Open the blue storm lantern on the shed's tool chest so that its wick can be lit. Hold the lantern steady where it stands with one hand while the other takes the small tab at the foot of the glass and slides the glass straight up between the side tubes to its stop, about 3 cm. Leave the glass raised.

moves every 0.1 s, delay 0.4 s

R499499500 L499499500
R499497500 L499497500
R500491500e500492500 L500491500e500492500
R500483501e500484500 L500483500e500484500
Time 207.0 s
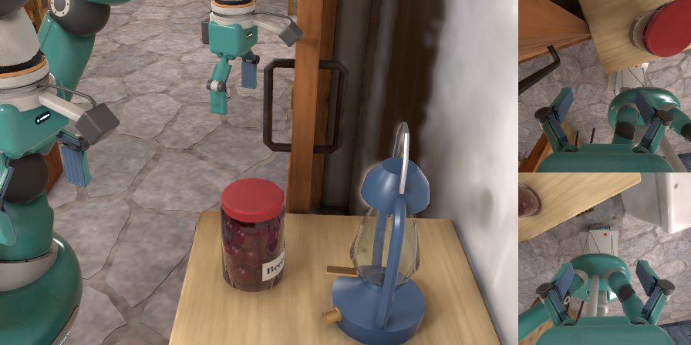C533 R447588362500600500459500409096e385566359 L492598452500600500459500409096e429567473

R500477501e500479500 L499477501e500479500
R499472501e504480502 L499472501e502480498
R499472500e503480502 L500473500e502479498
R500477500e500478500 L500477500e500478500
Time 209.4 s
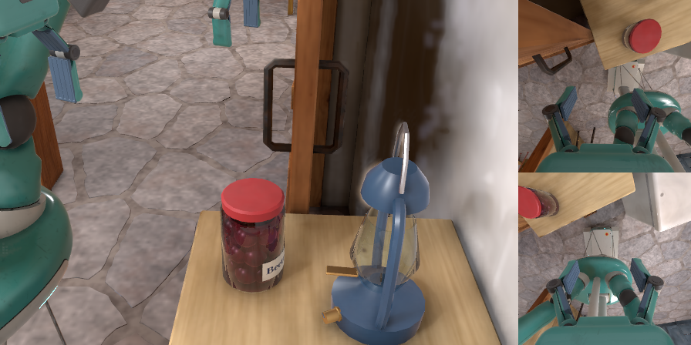C533 R451562364503600501461502408075e386537359 L494571450504600498458500409081e428538474

R539534516503496489500 L523513481495503488500
R540534516504496489500 L524514480495503488500
R540534516504496489500 L524514480495503488500
R540534516503496490500 L524515481495503487500
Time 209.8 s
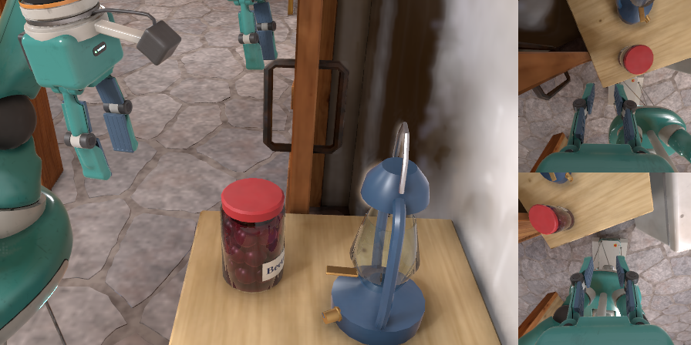C533 R466576369514599506466510407038e388539359 L503577442518598492456501410032e429538473

R539534516503496490500 L524514482495502487500
R539535516504496489500 L524514482494502488500
R539535516504496489500 L524515482494503488500
R539535516503496490500 L524516482495503488500
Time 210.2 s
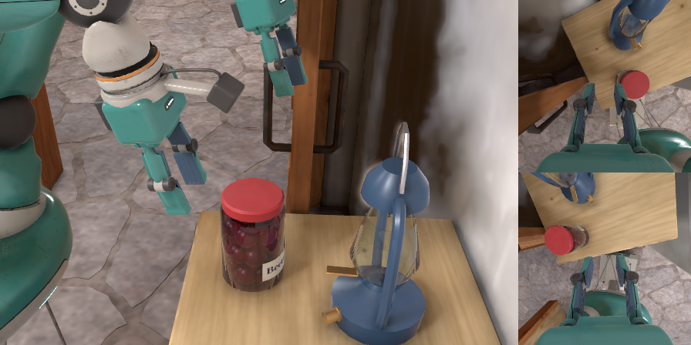C533 R483591376528595512473519406038e395542359 L514583433534593485452503412032e429538473

R539535516503496490500 L524516483495503488500
R538535516503496489500 L523516484495502488500
R535534515504497489500 L522516485495502488500
R531531513503497491500 L519514486496502489500
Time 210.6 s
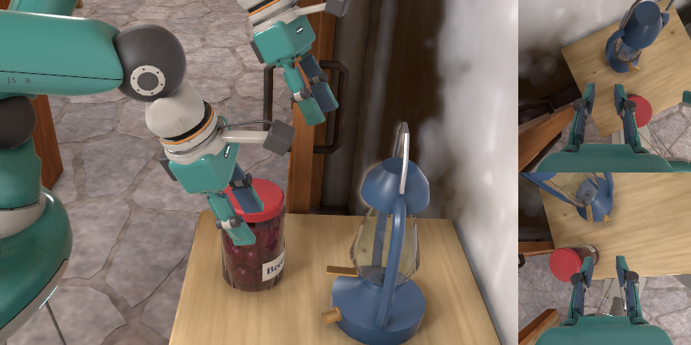C533 R499606383540590518482527405038e404549361 L524590425549584476449505414032e431539472

R525526511502497493500 L516512489497502491500
R518518509502498494500 L511509494497502494500
R510510505 L506505497498501496500
hold
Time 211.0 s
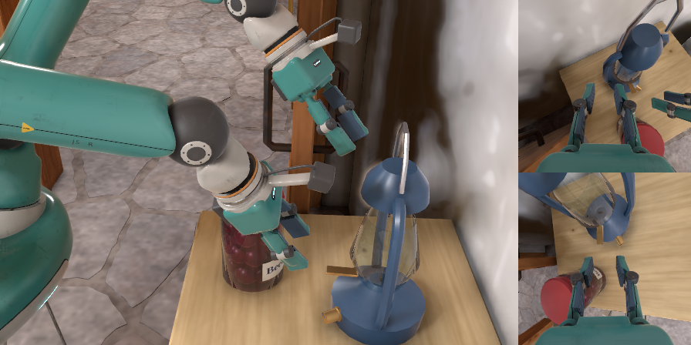C533 R515622389551583525491533406038e414559363 L534598418561573469447507415032e435542471

R500499501500500499500
hold
hold
hold
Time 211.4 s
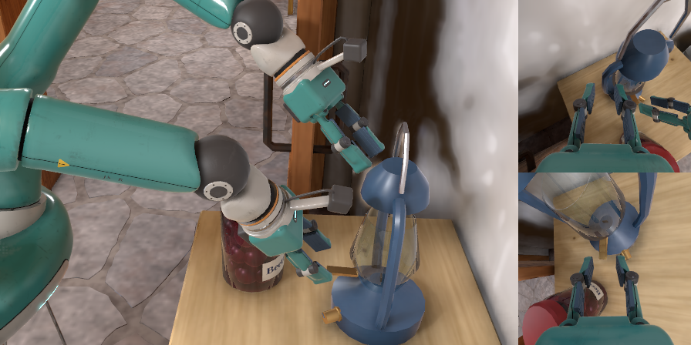C533 R522629392555579527496536407038e420567365 L538602416566567465447509416032e439544469

hold
R498497500 L499497501
hold
hold
hold
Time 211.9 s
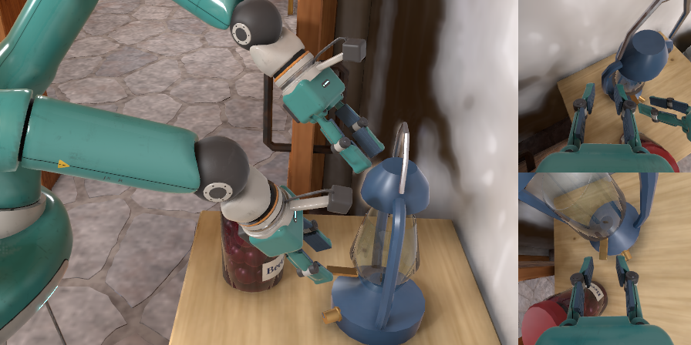C533 R522629392556578527496536407038e420567365 L538601415566567465447509416032e439544469

R501501502 L503502498
R504505503 L508507495
R507510505 L513513492
R510513506 L516516491
R511514507 L514514492
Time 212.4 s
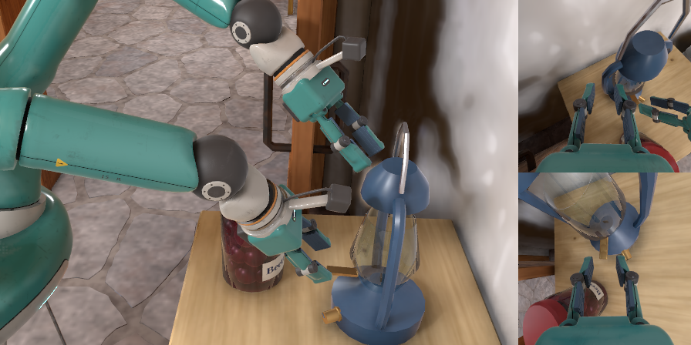C533 R522629392556578527496536407038e420566365 L538601416566567465447509416032e439544470

R510513506 L510509495500499500468
R507510505 L505504498
R505506503500499499500
R502502502
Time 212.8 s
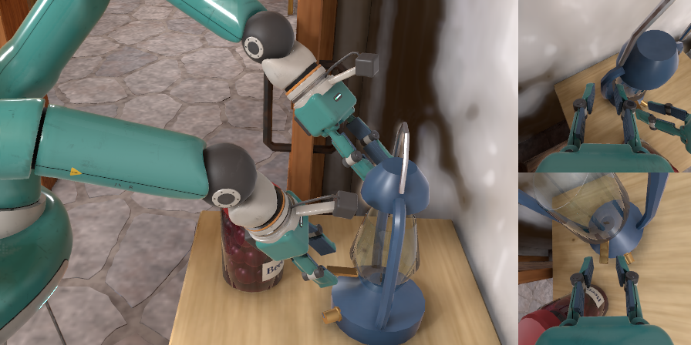C533 R525633394555579527496536407038e423571366 L543606413566567465446509416032e444548466

R500500501500500500500 L499498501
hold
R499498500500500500462
hold
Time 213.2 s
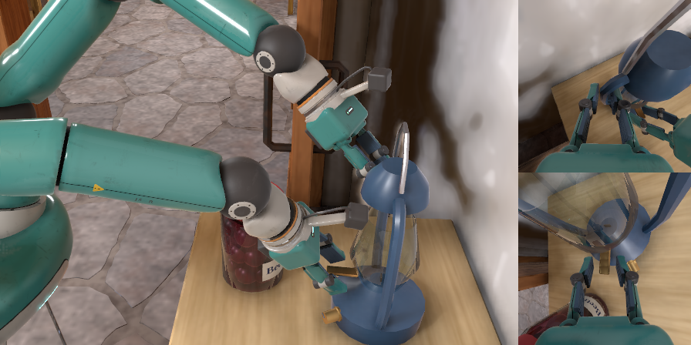C533 R528638396555579528496536407038e426577369 L546609411566567466447509416019e447550464

hold
hold
hold
hold
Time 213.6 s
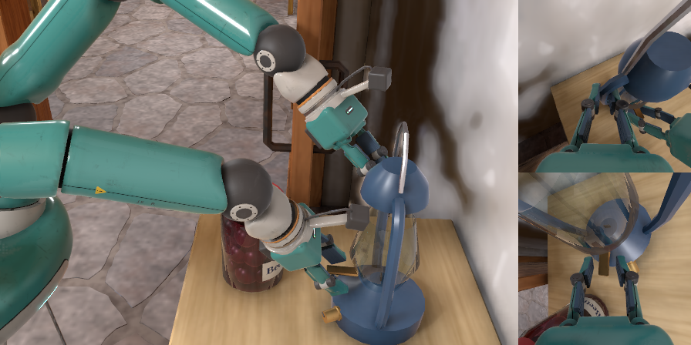C533 R528639396555579528496536407038e427577369 L546609411566567465447508415014e447550464

hold
hold
R499496501 L500499500
R499493501 L500500500
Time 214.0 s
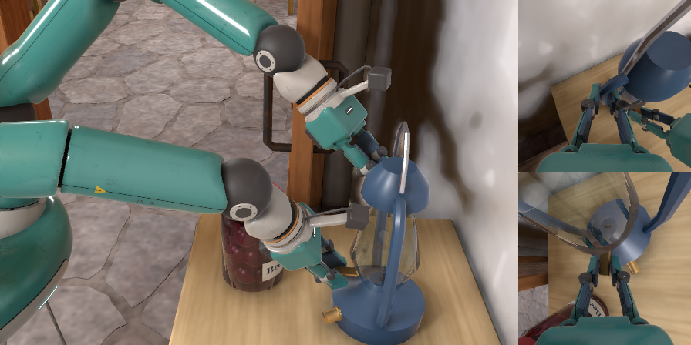C533 R528638396555578528496536407018e427577369 L546609411566567465448507415014e447550464

R499488501 L500500501502501499500
R499482501
R499481501
R499481500 L500500500
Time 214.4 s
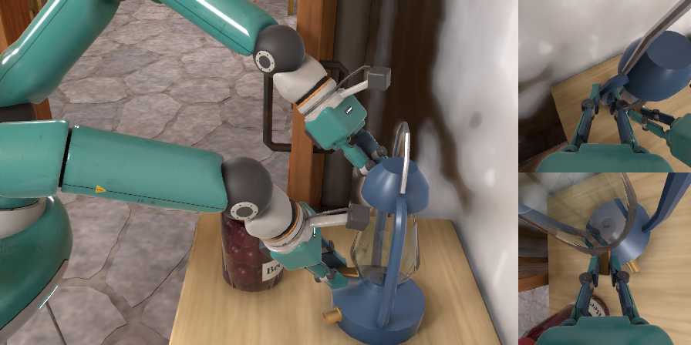C533 R528638396555579527495536407017e427577369 L546609411566567465448507415014e447550464

R499484500
R499487500
R499492501
hold
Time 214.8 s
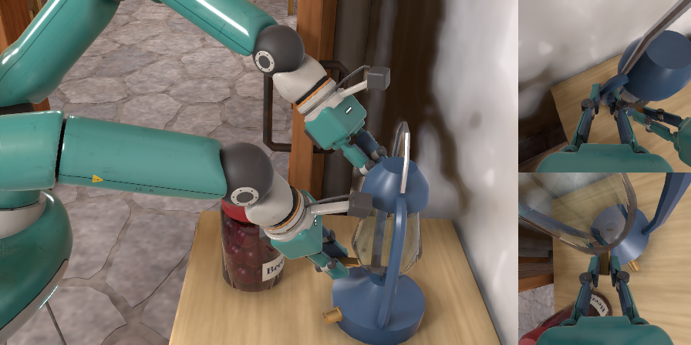C533 R528633396555579527495536407017e426576369 L546609411566567465448507415014e447550465

hold
R499496501500498498519 L500498501
L500497500502501499513
L500497500
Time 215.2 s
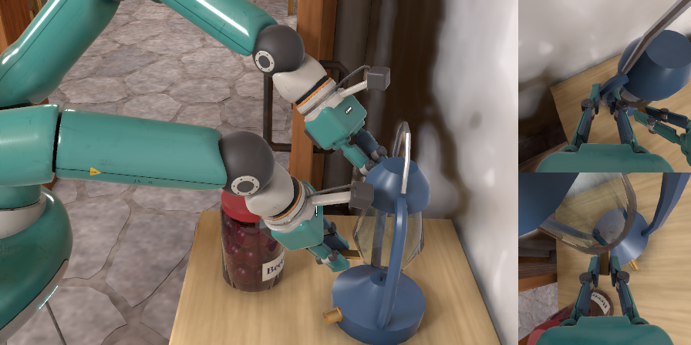C533 R528630396555579527495536407017e426575370 L546609411566567465448507415014e447550464

R499497500499499499500
hold
hold
hold
R499498500 L498497501
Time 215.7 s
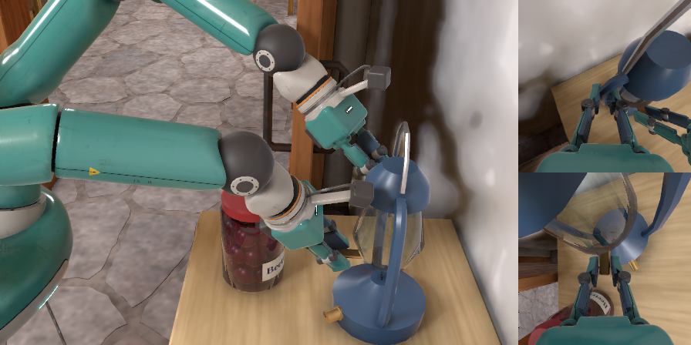C533 R529630396555579528496536407020e425575369 L546609411566567465447508415014e447550464

R495493499 L494493503
R490486496 L489488506
R484476493 L481480509
R479469490500500500524 L474474512
